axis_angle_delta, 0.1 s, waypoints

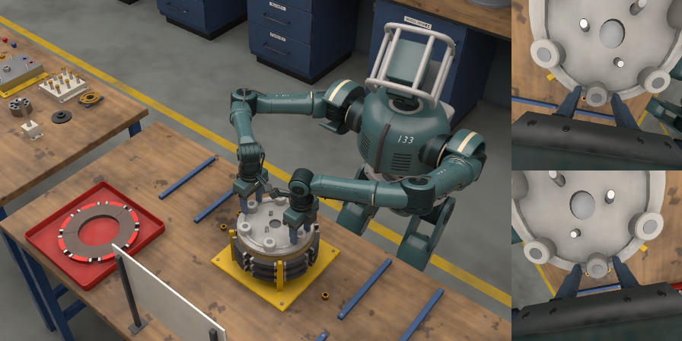R 469 -245 187, 0 0 -100, 100 0 0, 56. L 470 -53 187, 0 1 -100, -100 -1 0, 55. Base. Camera 1388 624 1490, -54 -50 -68, -66 75 -3

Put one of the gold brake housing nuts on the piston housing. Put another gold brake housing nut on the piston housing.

right position: 0.0 0.0 -0.1; rotation: 0.56 0.82 -0.15 0.2; gripper: 5.9
left position: 0.0 0.0 -0.1; rotation: 0.24 -0.55 -0.80 0.2; gripper: 5.7
base: 0.0 0.0 0.0
